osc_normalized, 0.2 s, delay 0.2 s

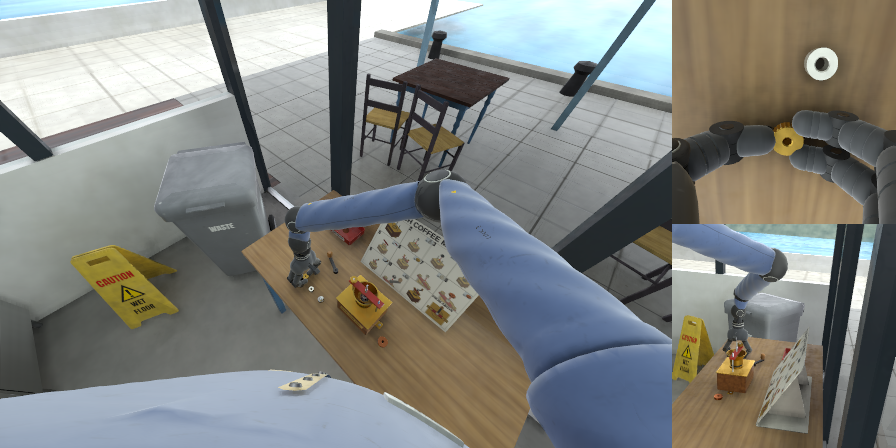R 557 284 2, 0 1 -100, -87 49 1, 11, tips 0 -18 157, 15 16 159, -15 16 159. Camera 131 22 946, 61 18 -77, 29 -96 0

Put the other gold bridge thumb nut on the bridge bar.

[-0.002, 0.003, 0.064, 0.000, 0.000, 0.000, 1.00, 0.000, 0.000, 0.000, 0.000, 0.000, 0.000, 0.000, 0.000, 0.000]
